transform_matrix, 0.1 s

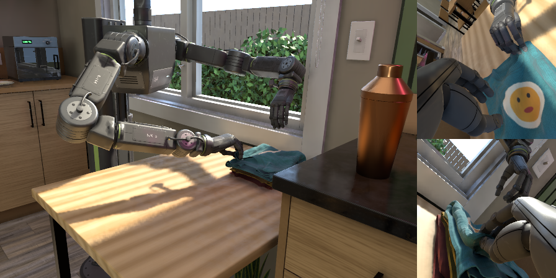R 449 -179 69, 51 44 -74, 57 48 67, 0, tips 13 43 100, 19 50 106, 3 47 105, -11 41 102, -23 43 92. L 573 -93 161, 11 -7 -99, 37 93 -3, 25, tips 13 -21 104, 18 -58 105, 3 -58 105, -11 -59 102, -23 -60 92. Base. Camera 613 -1179 421, -24 93 -28, 97 25 2
right matrix: -0.647 0.567 0.511 0.449 0.763 0.476 0.438 -0.179 0.005 0.673 -0.740 0.069; gripper: 0.000; thumb: 0.013 0.043 0.100; index: 0.019 0.050 0.106; middle: 0.003 0.047 0.105; ring: -0.011 0.041 0.102; little: -0.023 0.043 0.092
left matrix: -0.922 0.371 0.113 0.573 0.365 0.928 -0.072 -0.093 -0.132 -0.025 -0.991 0.161; gripper: 0.025; thumb: 0.013 -0.021 0.104; index: 0.018 -0.058 0.105; middle: 0.003 -0.058 0.105; ring: -0.011 -0.059 0.102; little: -0.023 -0.060 0.092
base: 0.000 0.000 0.000

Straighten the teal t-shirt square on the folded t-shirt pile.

right matrix: -0.647 0.567 0.510 0.449 0.763 0.476 0.438 -0.179 0.005 0.673 -0.740 0.069; thumb: 0.018 0.066 0.085; index: 0.016 0.027 0.095; middle: 0.004 0.036 0.100
left matrix: -0.922 0.371 0.113 0.572 0.365 0.928 -0.072 -0.093 -0.132 -0.025 -0.991 0.161; thumb: 0.013 -0.020 0.104; index: 0.018 -0.058 0.106
